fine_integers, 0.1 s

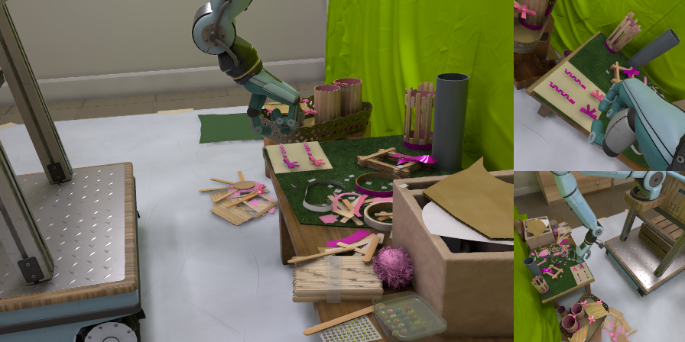R 659 -83 63, -5 0 -100, 100 3 -5, 7, tips 18 31 106, 18 63 107, 7 43 74, -10 40 66, -21 39 60. Camera 429 -1150 458, 16 91 -39, 98 -20 -5
65901,-8334,6346,-21646,-22242,541,712,1773,3116,10627,1804,6307,10734,659,4349,7445,-999,4013,6595,-2087,3892,5975

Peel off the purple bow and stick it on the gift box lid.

66551,-7813,4904,-21645,-22240,543,753,1758,3110,10626,1801,6320,10737,599,4361,7427,-1005,4017,6582,-2051,3893,5979
